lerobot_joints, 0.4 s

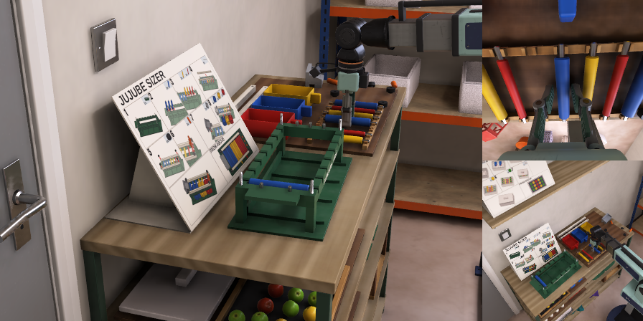R joints 101 83 64 54 0 -83 -11, -61 -562 882, 0 0 -100, -100 0 0, 32. Torso joints 690. Base. Camera 1658 -281 1526, -87 -29 -41, -32 95 -1
{"j1.pos": 101.1, "j2.pos": 83.1, "j3.pos": 64.1, "j4.pos": 53.6, "j5.pos": -0.2, "j6.pos": -83.2, "j7.pos": -11.3, "grip.pos": 33, "t1.pos": 689.7, "forward.pos": 0.0, "left.pos": 0.0, "turn_left.pos": 0.0}

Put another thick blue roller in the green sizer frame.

{"j1.pos": 101.1, "j2.pos": 83.0, "j3.pos": 64.1, "j4.pos": 53.7, "j5.pos": -0.2, "j6.pos": -83.1, "j7.pos": -11.3, "grip.pos": 0, "t1.pos": 689.7, "forward.pos": -0.1, "left.pos": 0.0, "turn_left.pos": 0.0}
